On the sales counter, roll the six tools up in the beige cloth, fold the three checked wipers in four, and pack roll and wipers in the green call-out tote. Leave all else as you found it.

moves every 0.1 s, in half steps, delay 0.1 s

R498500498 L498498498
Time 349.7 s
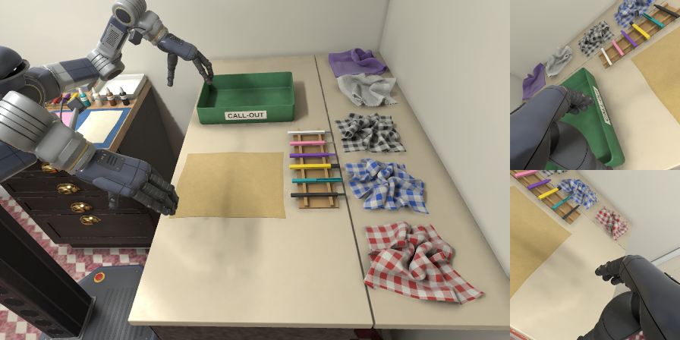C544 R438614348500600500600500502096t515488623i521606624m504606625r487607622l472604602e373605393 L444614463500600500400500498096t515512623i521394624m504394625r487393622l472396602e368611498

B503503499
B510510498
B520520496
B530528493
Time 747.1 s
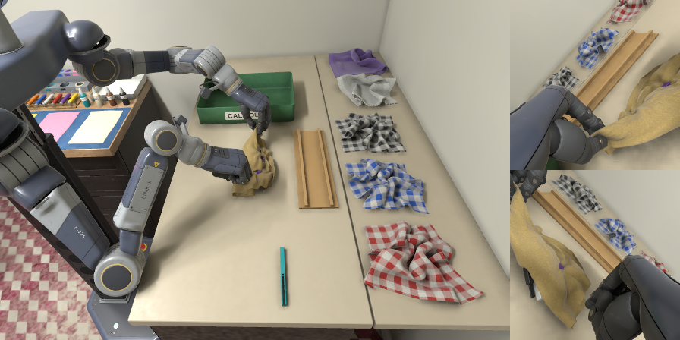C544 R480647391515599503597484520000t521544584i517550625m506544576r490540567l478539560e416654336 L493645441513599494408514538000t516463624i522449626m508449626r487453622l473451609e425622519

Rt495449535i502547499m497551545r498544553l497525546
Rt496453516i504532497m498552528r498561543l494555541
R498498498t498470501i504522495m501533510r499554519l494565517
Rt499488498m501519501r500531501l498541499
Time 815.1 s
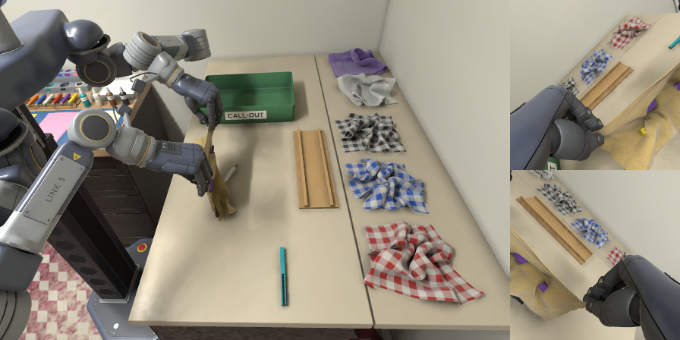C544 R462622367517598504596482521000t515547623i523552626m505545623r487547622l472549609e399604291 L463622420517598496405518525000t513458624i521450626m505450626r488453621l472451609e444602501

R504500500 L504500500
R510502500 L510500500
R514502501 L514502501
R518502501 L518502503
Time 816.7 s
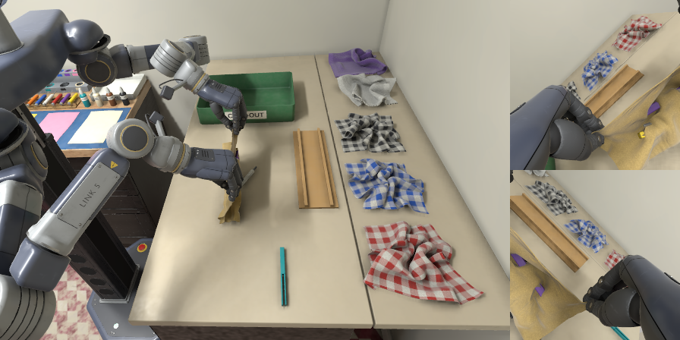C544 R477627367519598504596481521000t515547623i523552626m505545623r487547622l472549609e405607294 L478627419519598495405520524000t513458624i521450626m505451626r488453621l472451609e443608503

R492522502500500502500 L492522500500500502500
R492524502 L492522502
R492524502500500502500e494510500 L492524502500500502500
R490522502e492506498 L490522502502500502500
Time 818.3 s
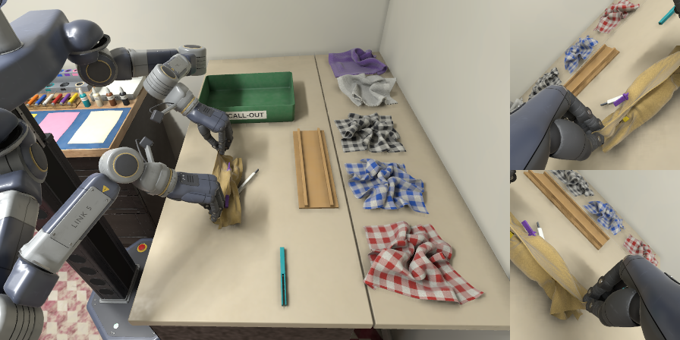C544 R464645367514599503597486522000t515547623i523552626m505545623r487547622l472549609e396617292 L466644419514599496405514528000t513458624i521450626m505450626r488453621l472451609e439616506

R480514501 L482514501
R482512501500500502500 L482514501502502502500
R482512501498498504500 L482514501504502502500
R482514503498498504500e494498498 L482514501504502502500
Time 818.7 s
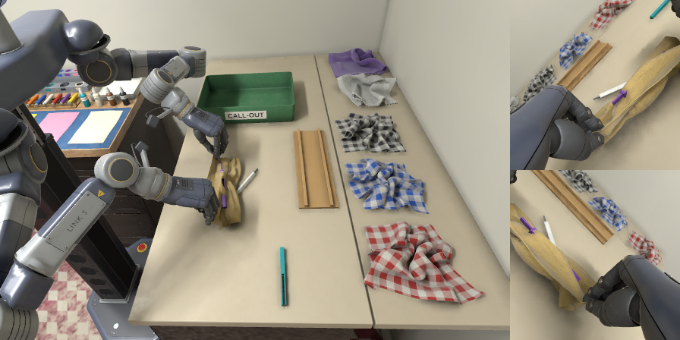C544 R461648367512599503597488522000t515547623i523552626m505545623r487547622l472549609e393619292 L462648420512599497405512529000t513458624i521450626m505450626r488453621l472451609e438618506

R482514501e490498498 L482514501504502502500t507464479
R482512501500500502500e490504498 L484512501504502502500
R482512501500500504500 L484512501504502502500
R484512501 L484512501504502502500
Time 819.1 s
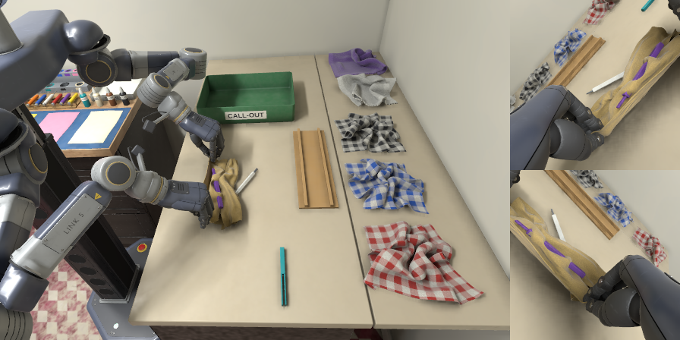C544 R457651368510599503597490523000t515547623i523552626m505545623r487547622l472549609e391619291 L459651420510599500405510531000t513457624i521450626m505450627r488453621l472451609e439619505

R488508502498498502500 L486510501
R490506502 L490506502
R492504502 L494504502502500500500
hold
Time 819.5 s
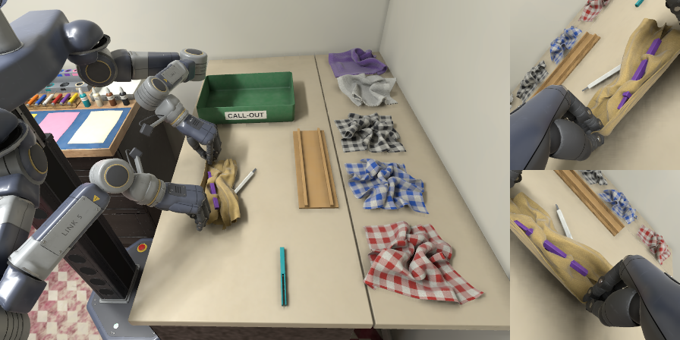C544 R454653368508600502597492524000t515547623i523552626m505545623r487547622l472549609e389620291 L456653420509600501405509531000t513457624i521450626m505450627r488453621l472451609e439620504

hold
hold
hold
hold
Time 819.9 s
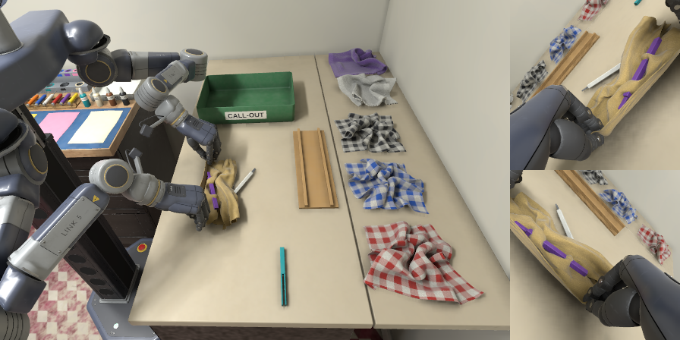C544 R454653368508600502597492524000t515547623i523552626m505545623r487547622l472549609e389620291 L456653420509600502405508532000t513457624i521450626m505450627r488453621l472451609e439620503

hold
hold
hold
hold
hold
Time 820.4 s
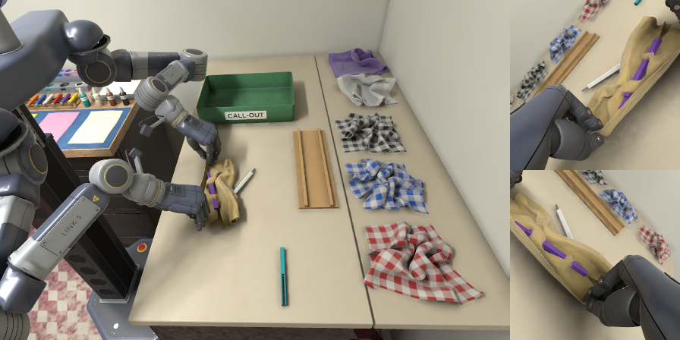C544 R454653368508600502597492524000t515547623i523552626m505545623r487547622l472549609e389620291 L456653420509600502405508532000t513457624i521450626m505450627r488453621l472451609e439620503

hold
hold
hold
hold
hold
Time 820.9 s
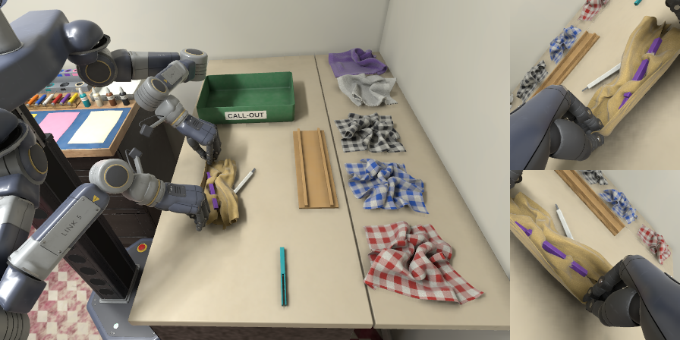C544 R454653368508600502597492524000t515547623i523552626m505545623r487547622l472549609e389620291 L456653420509600502405508532000t513457624i521450626m505450627r488453621l472451609e439620503

hold
hold
hold
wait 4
R498500500
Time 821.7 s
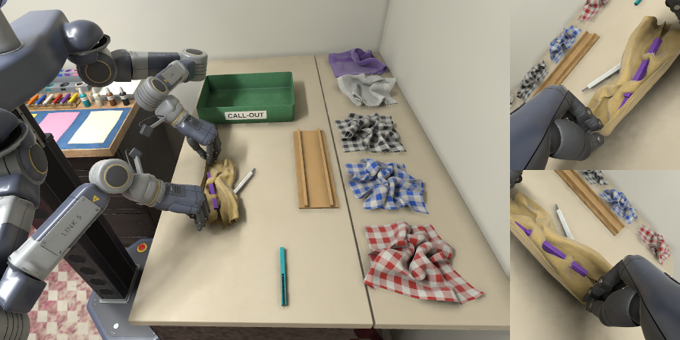C544 R454653368508600502597492524000t515547623i523552626m505545623r487547622l472549609e389620291 L456653420509600502405508532000t513457624i521450626m505450627r488453621l472451609e439620503

R498502500
R500506500
R500506500
R500506500
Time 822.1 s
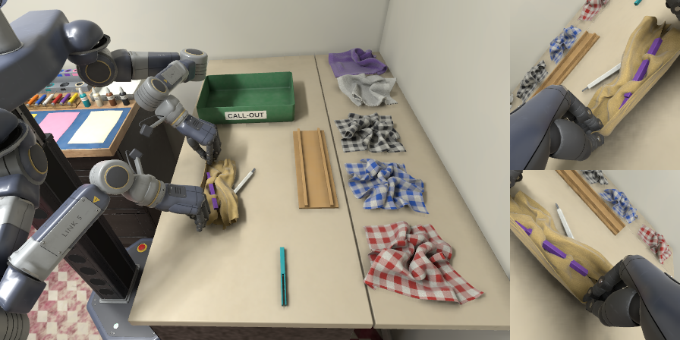C544 R454654368508600502597492524000t515547623i523552626m505545623r487547622l472549609e389621291 L456653420509600502405508532000t513457624i521450626m505450627r488453621l472451609e439620503

R500506500
R500506502
hold
R500500500
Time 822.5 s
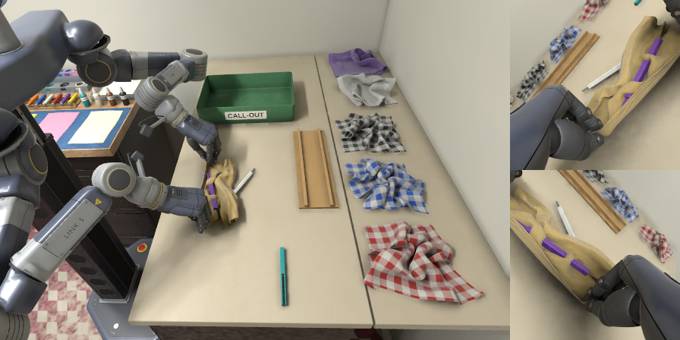C544 R455656368508600502597492524000t515547623i523552626m505545623r487547622l472549609e389622292 L456653420509600502405508532000t513457624i521450626m505450627r488453621l472451609e439620503

hold
hold
hold
Rt505533481i496477489r500501500l500501500
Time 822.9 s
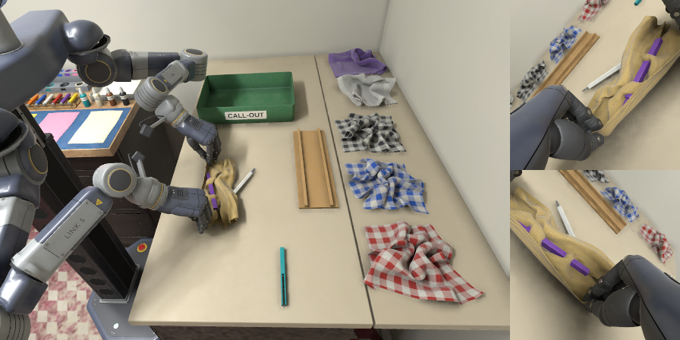C544 R455656368508600502597492524000t515547623i523552626m505545623r487547622l472549609e388622292 L456653420509600502405508532000t513457624i521450626m505450627r488453621l472451609e439620503

Rt503520489i497488495m499501499r500505500l499505500
Rt501498498i498501498m500508500r500510500l499510500
Rt500485501i499509499m499513502r500513500l500513500
Rt501482502i500511500m500511502r500509499
Rt500480503i500508499m500511503r500508500l500507500
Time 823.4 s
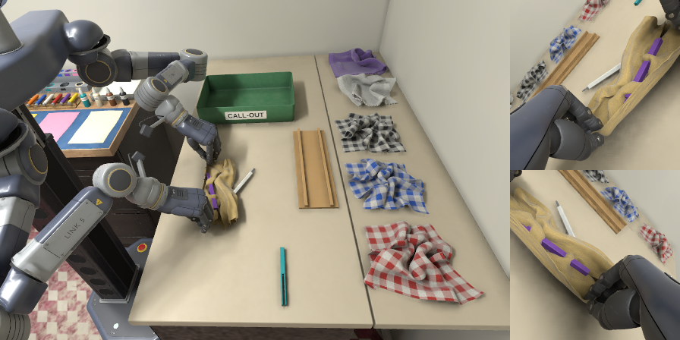C544 R455656367508600502597492524000t516546622i521557626m505549622r487555622l471557609e389622292 L456653420509600502405508532000t513457624i521450626m505450627r488453621l472451609e439620503

Rt500492501i500503499m500507501r500504500l501504500
Rt500499500i500499499
Rt500503500
hold
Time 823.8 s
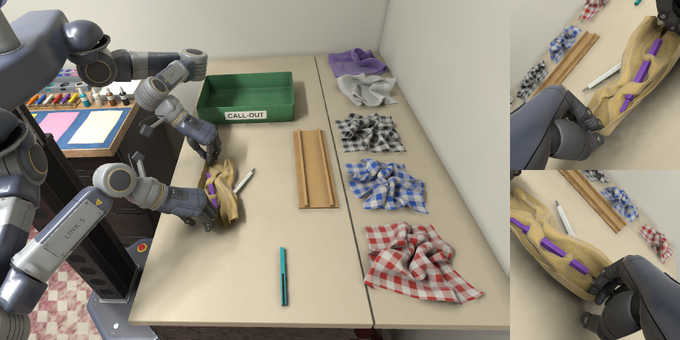C544 R455656367508600502597492524019t515529624i521564625m504561625r487563622l472565609e388622292 L456653420509600502405508532000t513457624i521450626m505450627r488453621l472451609e439620504

hold
hold
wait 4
R498496502t500499500i500501501m500501501r500501500l500501500
R498492502
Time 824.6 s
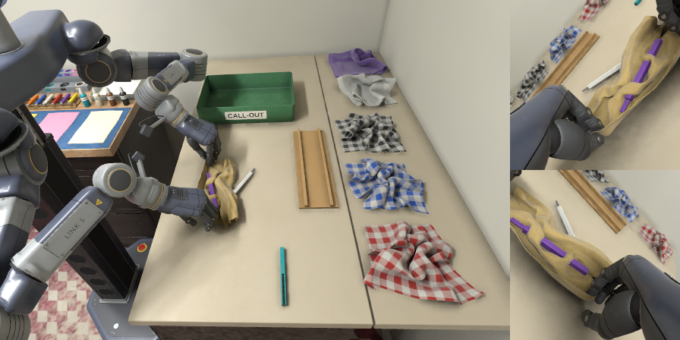C544 R455656367508600502597492524016t515531625i521563625m504562625r487563622l473565609e388622292 L456653420509600502405508532000t513457624i521450626m505450627r488453621l472451609e439620504

R498488500m500501500 L498500500500502500500
R496484500 L498500500498502500500
R498480500 L498498502498502500500
R500478502 L498498502498504502500
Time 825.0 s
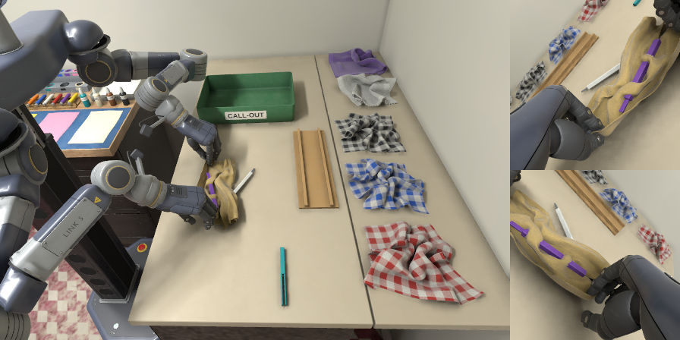C544 R455653367508600502597492524018t515530625i521564626m504563625r487564622l473566609e389621291 L456653420509600502406508532000t513457624i521450626m505450627r488453621l472451609e439620504

R502480504500500502500 L498498502496508502500
R504484508500500504500 L498500502496510502500
R508488512500500504500 L498500502496510502500e485498521
R511492516498500506500 L498498502494510502500
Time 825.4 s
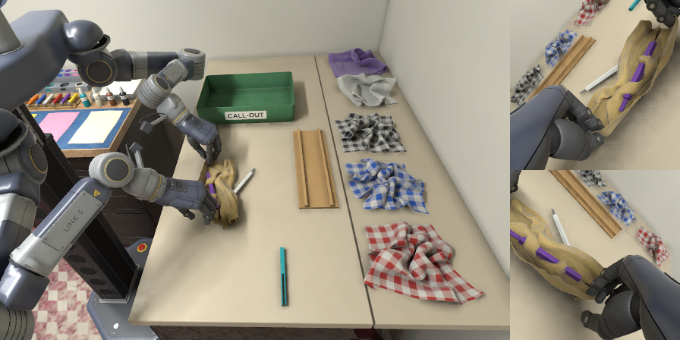C544 R456649368507600502597493524018t515530625i521564626m504563625r487564622l473566609e393618292 L456653420508600499407508537000t513457624i521450626m505450627r488453621l472451609e436620507

R511496518498500508500 L498498502494510504500
R513498521498500506500 L498500502494510504500
R513496523498498506500 L500500502496510502500
R513496523498498508500 L498500502496510502500
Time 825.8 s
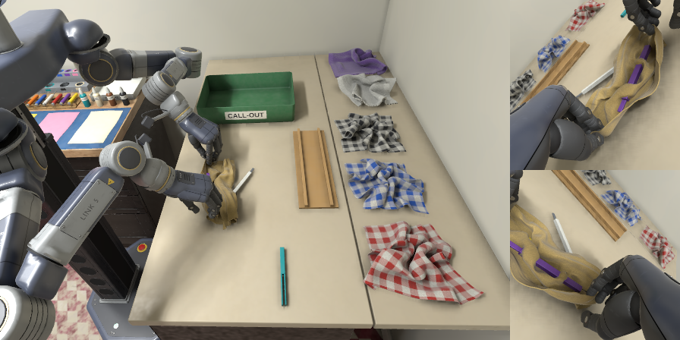C544 R459648373501600500597499524018t515530625i521564626m504563625r487564622l473566609e405615295 L456653420505600494411508545000t513457624i521450626m505450627r488453621l472451609e432621513

R513498521500500508500e539484516 L498500502494510504500
R511496520500500506500 L498498502494508504500
R509496518498500504500 L500498502496508502500
R507498514498500504500
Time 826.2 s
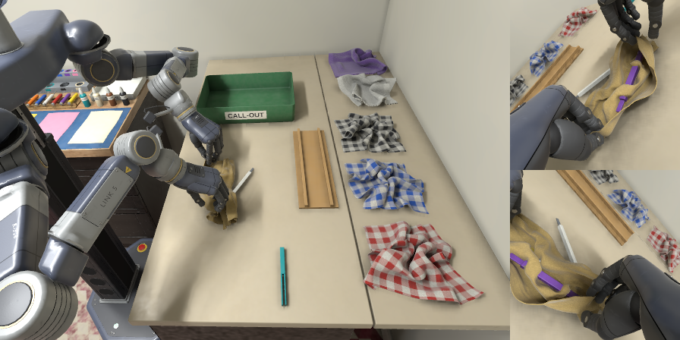C544 R462648377496600499597504524018t515530625i521564626m504563625r487564622l473566609e413611299 L456653420502599490414507551000t513457624i521450626m505450627r488453621l472451609e428622516

R506498510500498504500 L498500502498504502500
R504498506 L498498500498504502500
R500498504500500500500 L498498500
hold
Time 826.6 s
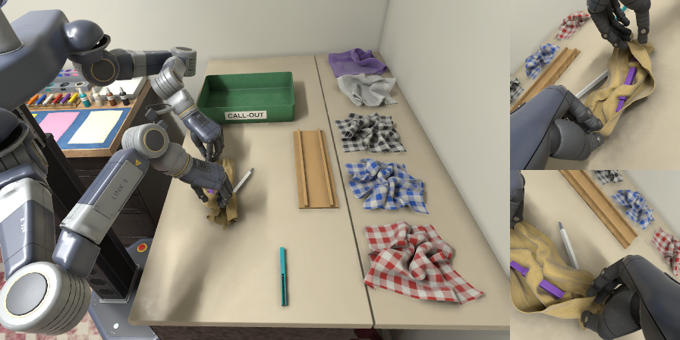C544 R463648379493600499597507525018t515530625i521564626m504563625r487564622l473566609e415611300 L456653420501599489416507553000t513457624i521450626m505450627r488453621l472451609e427622517

hold
hold
hold
hold
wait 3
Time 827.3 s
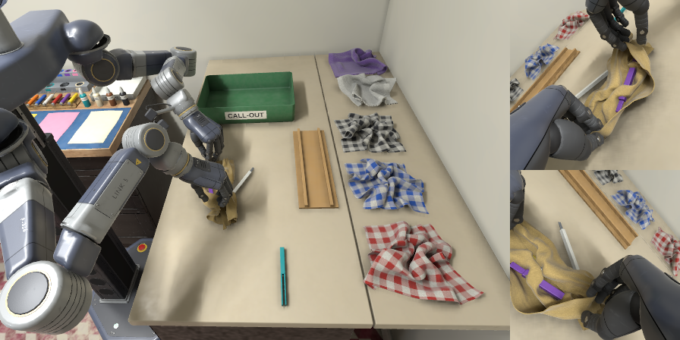C544 R463647379493600499597507525018t515530625i521564626m504563625r487564622l473566609e415611300 L456653420501599489416507553000t513457624i521450626m505450627r488453621l472451609e427622517

hold
R496500498
R494500496
R490502494500500498500
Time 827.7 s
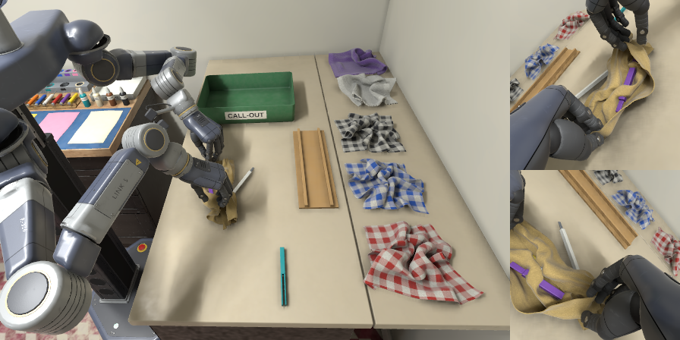C544 R463648379493600499597507525018t515530625i521564626m504563625r487564622l473566609e415611300 L456653420501599489416507553000t513457624i521450626m505450627r488453621l472451609e427622517

R486502493500500496500
R482504489500500496500
R480506487500500496500
R478506487502500494500
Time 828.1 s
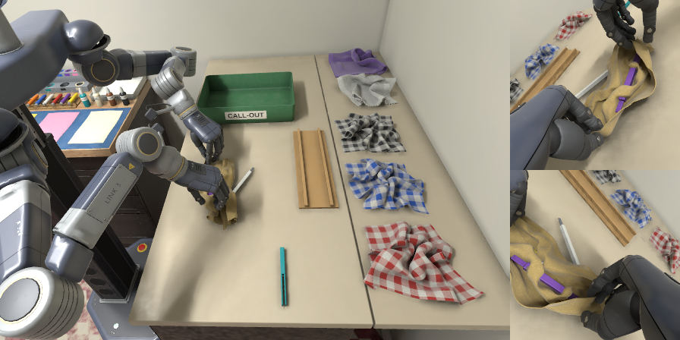C544 R460649376496600499597504525018t515530625i521564626m504563625r487564622l473566609e410613297 L456653420501599489416507553000t513457624i521450626m505450627r488453621l472451609e427622517

R478506487502500494500
R480508487500500496500
R480508489500500496500
R482508489
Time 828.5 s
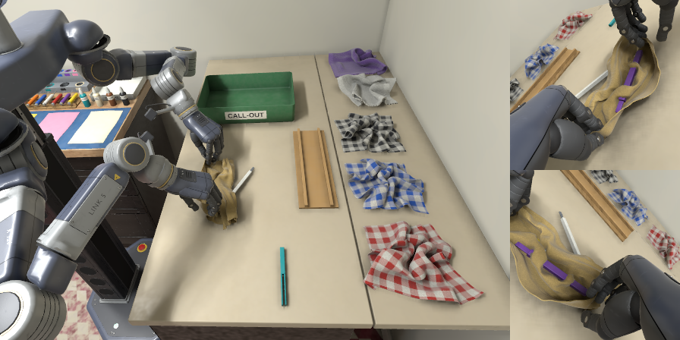C544 R457650374499600500597501525018t515530625i521564626m504563625r487564622l473566609e404615295 L456653420501599489416507553000t513457624i521450626m505450627r488453621l472451609e427622517

R482510491500500498500
R482512493
R484512493500500498500e476504493
R484510493
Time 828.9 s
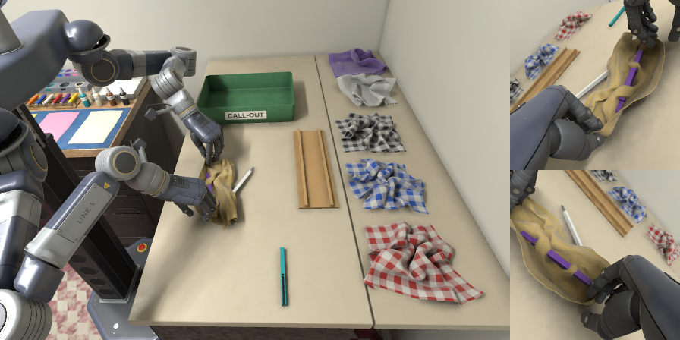C544 R453653372501600500597499525018t515530625i521564626m504563625r487564622l473566609e398618293 L456653420501599489416507553000t513457624i521450626m505450627r488453621l472451609e427622517

R484510493500500498500
R486510495
R486508497
R490504498500500498500
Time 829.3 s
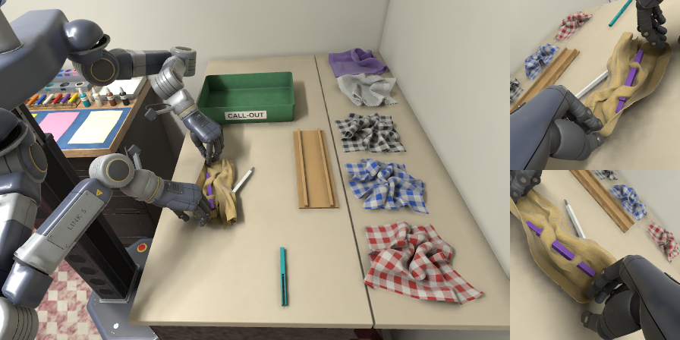C544 R450655370503600500597497525018t515530625i521564626m504563625r487564622l473566609e393619292 L456653420501599489416507553000t513457624i521450626m505450627r488453621l472451609e427622517

R494502498
hold
hold
R498500502
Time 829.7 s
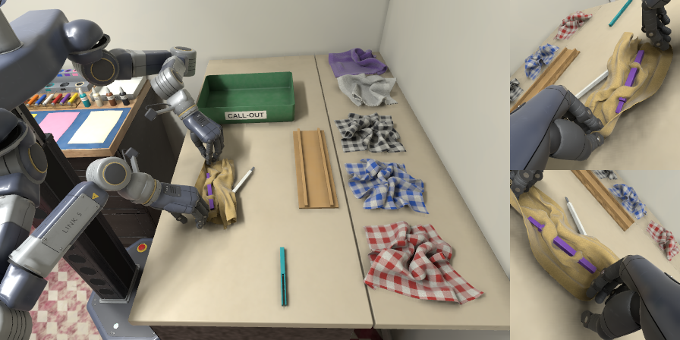C544 R449656370504600500597496525018t515530625i521564626m504563625r487564622l473566609e390620292 L456653420501599489416507553000t513457624i521450626m505450627r488453621l472451609e427622517

hold
hold
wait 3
Rt499496500i500506500m500496500r500496500l500496500
Rt498486499i500508499m500487494r501486494l502487497
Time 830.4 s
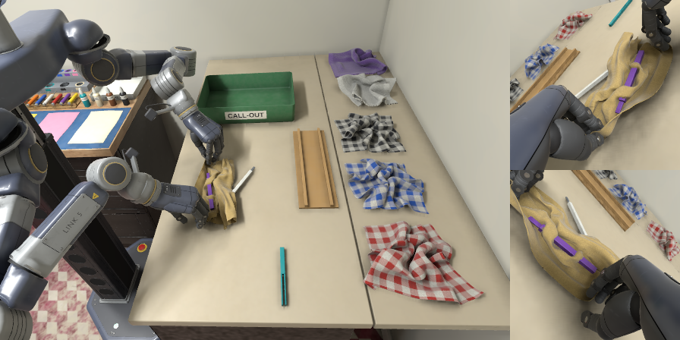C544 R449656370503600500597497525018t515530625i521564626m504563625r487564622l473566609e391620292 L456653420501599489416507553000t513457624i521450626m505450627r488453621l472451609e427622517

Rt498486500i500508500m500486494r501486494l502487497
Rm500487494r501487494l503488496
Ri500502500l503493497
Rt500499500l502496498
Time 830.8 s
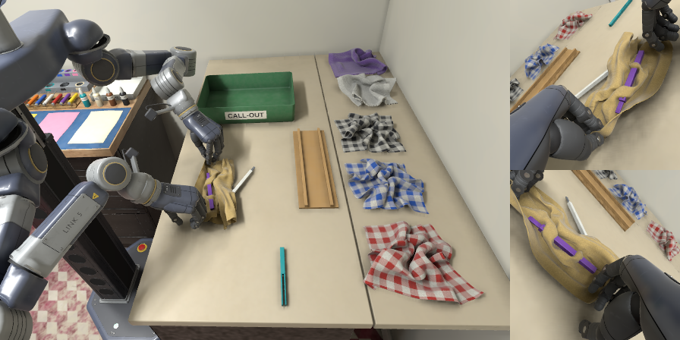C544 R449656370504600500597497525028t513517624i521572626m504548619r488548615l475551606e391620292 L456653420501599489416507553000t513457624i521450626m505450627r488453621l472451609e427622517

hold
hold
hold
R498496500
R498494500
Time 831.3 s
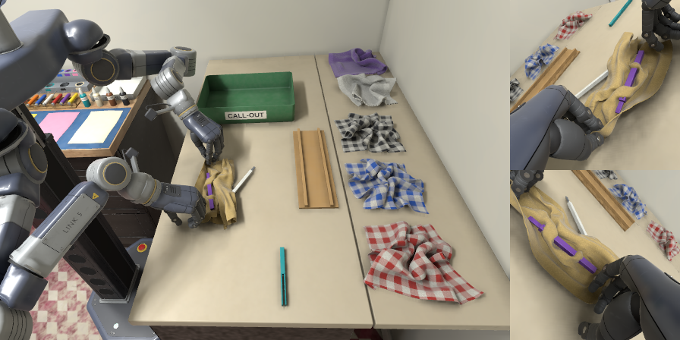C544 R449656370503600500597497525028t513516624i521572625m504546618r488546615l476549604e391620292 L456653420501599489416507553000t513457624i521450626m505450627r488453621l472451609e427622517

R498492500
R498488500
R498484500
R498482498
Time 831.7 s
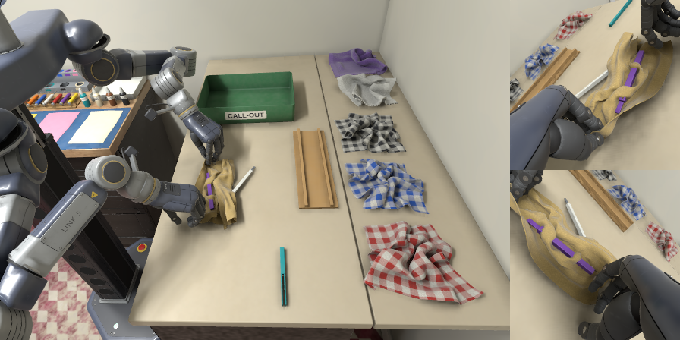C544 R449654370504600500597496525028t513516624i521572625m504546618r488546615l476549604e391619291 L456653420501599489416507553000t513457624i521450626m505450627r488453621l472451609e427622517

R498480498
R498480500
R496480500
R498482498
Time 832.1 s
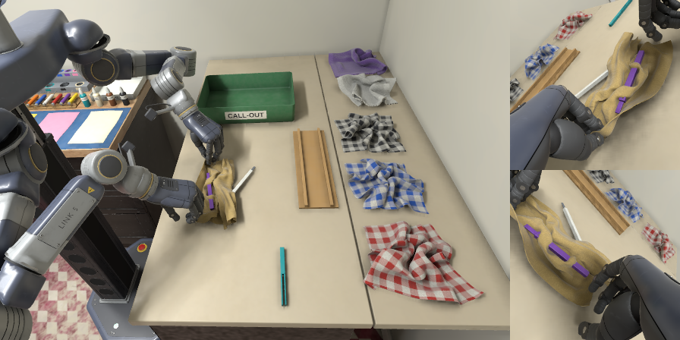C544 R449650369504600500597496525028t513516624i521572625m504546618r488546615l476549604e392616291 L456653420501599489416507553000t513457624i521450626m505450627r488453621l472451609e427622517

R498484498
R498486500e504486496
R498490500
R498494500
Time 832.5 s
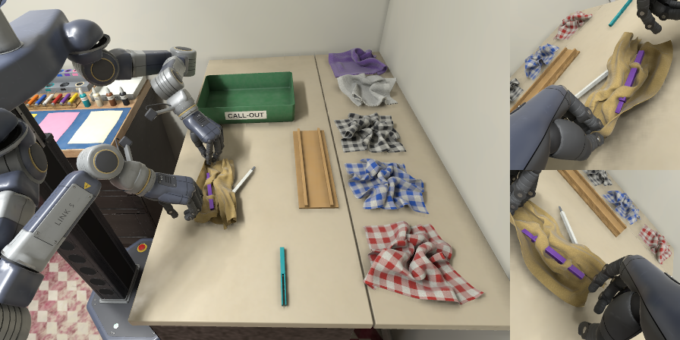C544 R449647369504600500597496525028t513516624i521572625m504546618r488546615l476549604e393614291 L456653420501599489416507553000t513457624i521450626m505450627r488453621l472451609e427622517

hold
hold
hold
hold
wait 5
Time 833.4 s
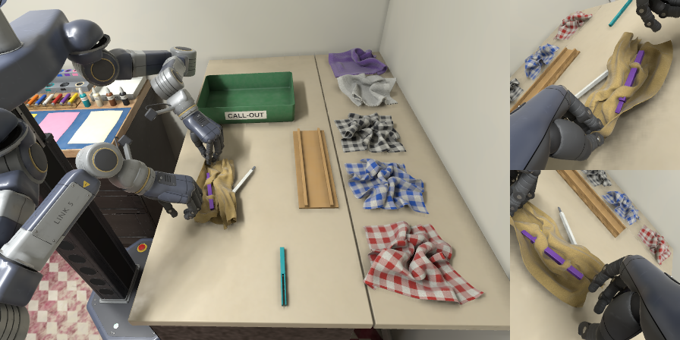C544 R449646369503600500597497525028t513516624i521572625m504546618r488546615l476549604e393614290 L456653420501599489416507553000t513457624i521450626m505450627r488453621l472451609e427622517

hold
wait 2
R500498504t502512500i500496500m500517507r499517507l496516505
R504500506i500490500
R508500508500502502500t501512500i500495500
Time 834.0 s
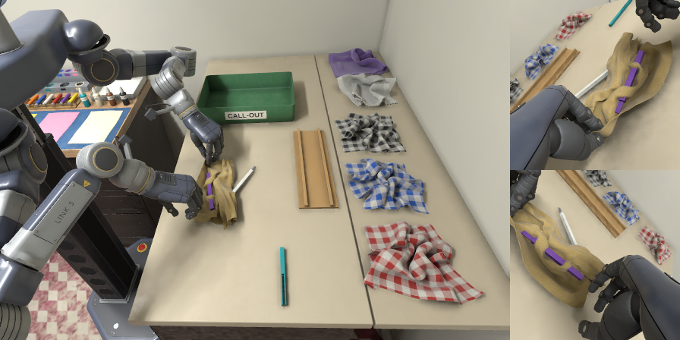C544 R449646369504600500597496525026t514521625i521571625m504553622r488554619l474556607e393614291 L456653420501599489416507553000t513457624i521450626m505450627r488453621l472451609e427622517

R510502512t500507500i500495500
R513502515t500506499i500499499m499500500r500501500
R515502517500502500500t501509498i499496499m500498499
R515502519500504502500t500501500i500498500m500500501
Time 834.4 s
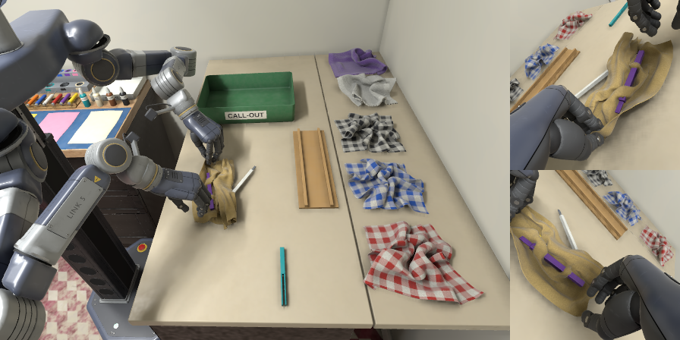C544 R452647372502600500597498524017t515532624i521564625m504562625r487563622l472564609e399614292 L456653420501599489416507553000t513457624i521450626m505450627r488453621l472451609e427622517

R515502519m500501501
R515502519500502500500
R515504519500502502500
R515504517500502502500t500499500m500500499
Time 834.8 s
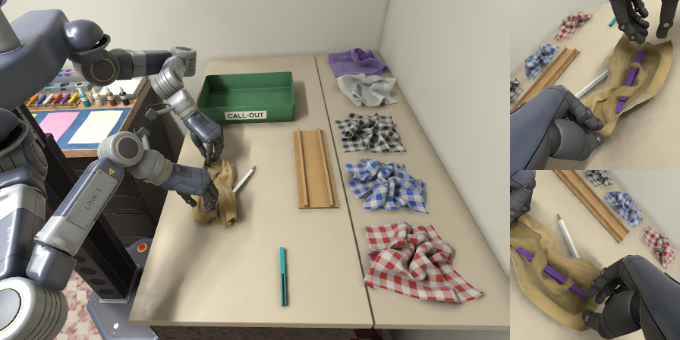C544 R456647376501600500598499522016t515532624i521563625m504563626r487563621l472564609e406613295 L456653420501599489416507553000t513457624i521450626m505450627r488453621l472451609e427622517

R513504515500502500500
R511506514500502500500
R510510512
R508512508e510500506
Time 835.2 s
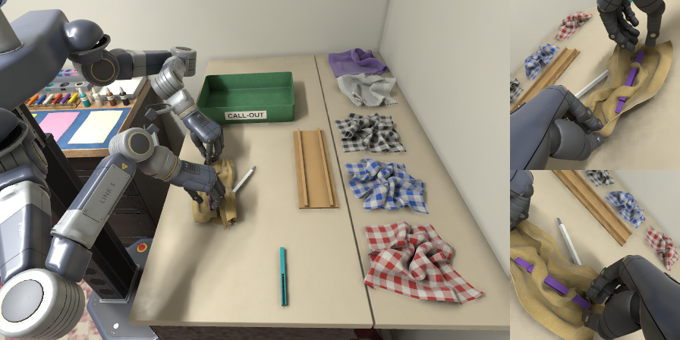C544 R460649379500600500598500520016t515532624i521563625m504562625r487563621l472564609e412614299 L456653420501599489416507553000t513457624i521450626m505450627r488453621l472451609e427622517

R504512506
R504512506
R502512506
R502512504
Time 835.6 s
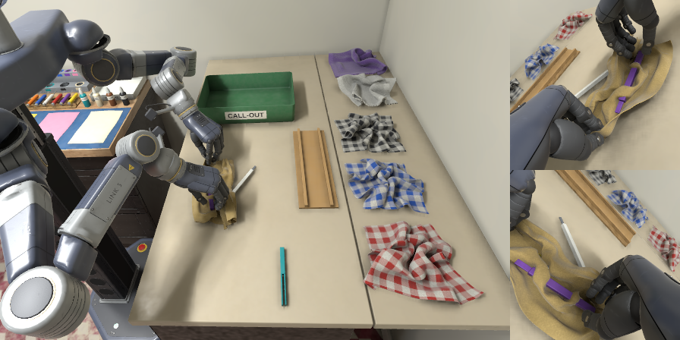C544 R461652381500600500598500520016t515531624i521563625m504562625r487563621l472564609e414614300 L456653420501599489416507553000t513457624i521450626m505450627r488453621l472451609e427622517

R500510502
R498510500
R498510500
R498508500
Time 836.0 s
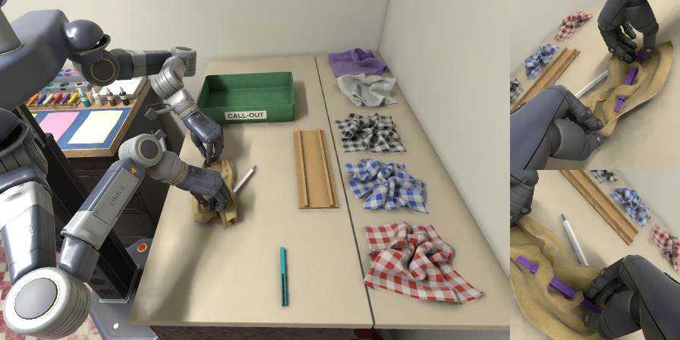C544 R462655381500600500598500520016t515531624i521563625m504562625r487563621l472564609e413616300 L456653420501599489416507553000t513457624i521450626m505450627r488453621l472451609e427622517

R498506502
R498504502
R498502500
hold
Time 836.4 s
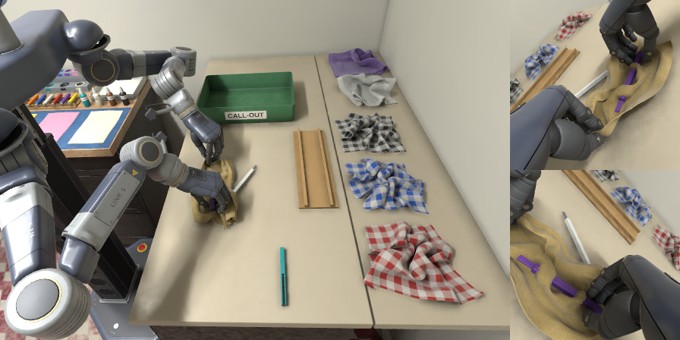C544 R461656381500600500598500520016t515531624i521563625m504562625r487563621l472564609e413617300 L456653420501599489416507553000t513457624i521450626m505450627r488453621l472451609e427622517

R498500500m500500501
hold
Ri499499500
hold
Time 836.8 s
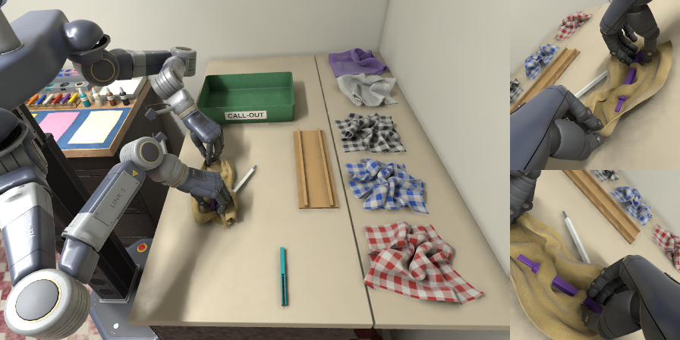C544 R461656381500600500598500520016t515531624i521563625m504562626r487563621l472564609e413617300 L456653420501599489416507553000t513457624i521450626m505450627r488453621l472451609e427622517

hold
hold
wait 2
Ri501500500m501501499
Ri501501500
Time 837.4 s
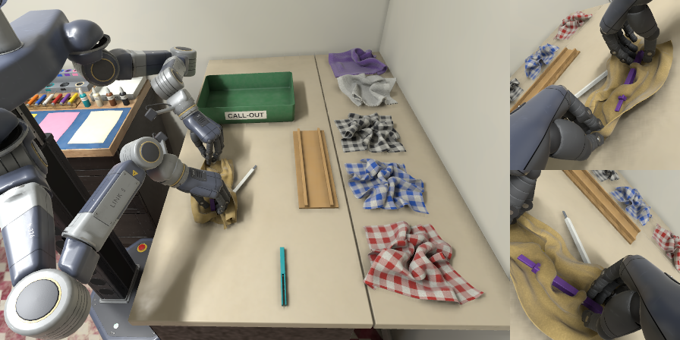C544 R462656381500600500598500520016t515531624i520562625m504562626r487563621l472564609e413617300 L456653420501599489416507553000t513457624i521450626m505450627r488453621l472451609e427622517

hold
hold
Rm499500501
hold
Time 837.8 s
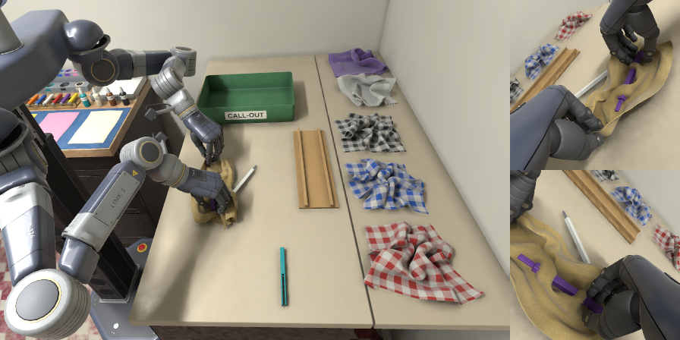C544 R462656381500600500598500520016t515531624i521563625m505563625r487563621l472564609e413617300 L456653420501599489416507553000t513457624i521450626m505450627r488453621l472451609e427622517

hold
hold
hold
hold
hold
